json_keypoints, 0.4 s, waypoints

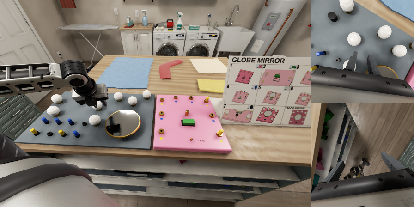R 273 -402 1016, 15 -8 -98, -50 -87 0, 110. L 335 438 989, 29 24 -92, 64 -77 1, 30. Base. Head 28 43. Camera 113 39 1349, 65 34 -68, 47 -88 0
{"right": {"points": [254.9, -391.6, 1134.0, 305.3, -345.3, 1015.9, 240.9, -458.2, 1015.7]}, "left": {"points": [299.9, 408.7, 1100.3, 351.5, 418.4, 989.5, 319.0, 457.0, 989.2]}, "base": [0.0, 0.0, 0.000], "head": [0.489, 0.749]}

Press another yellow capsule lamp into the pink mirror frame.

{"right": {"points": [254.8, -391.6, 1134.0, 305.3, -345.3, 1015.9, 240.8, -458.2, 1015.7]}, "left": {"points": [174.2, 458.4, 1097.7, 214.6, 485.3, 985.0, 169.1, 507.0, 985.2]}, "base": [-0.1, 0.0, 0.000]}
